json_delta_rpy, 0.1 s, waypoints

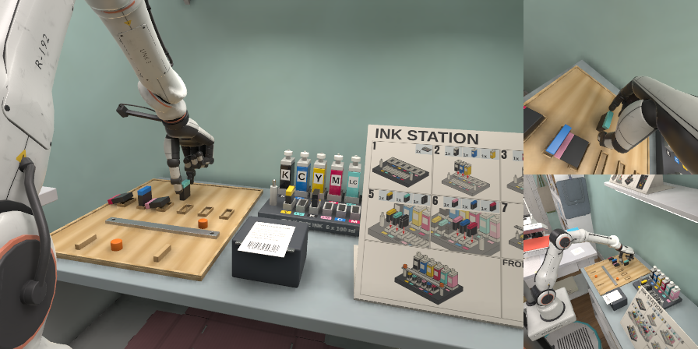R 753 169 56, 0 -1 -100, 100 5 0, 37, tips 21 26 176, 22 107 178, 9 61 106, -14 57 94, -30 55 85. Base. Camera -72 -251 347, 93 23 -28, 24 -97 2

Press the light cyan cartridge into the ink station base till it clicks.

{"arm": {"position": {"x": 0.8, "y": -1.5, "z": -1.8}, "rotation": {"roll": 0.1, "pitch": 0.0, "yaw": 0.3}, "grip": 0.22, "thumb": {"thumb_x": 0.0, "thumb_y": 4.2, "thumb_z": 0.0}, "index": {"index_x": 0.0, "index_y": -3.3, "index_z": 0.0}, "middle": {"middle_x": 0.0, "middle_y": 0.1, "middle_z": -0.2}, "ring": {"ring_x": 0.0, "ring_y": 0.1, "ring_z": -0.6}, "little": {"little_x": 0.4, "little_y": -0.1, "little_z": 0.0}}, "base": {"forward": -0.2, "left": 0.0, "turn_left": 0.0}}
